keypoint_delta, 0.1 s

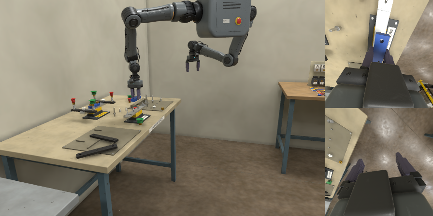R 254 272 2093, 0 100 0, 90 0 44, 94. L -195 394 1638, -1 100 1, 94 1 -33, 31. Base. Camera 544, -1 28 96, 100 3 0

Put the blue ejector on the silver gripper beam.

R498501497500500500500500500 L498499497487500505513500496 B498502502
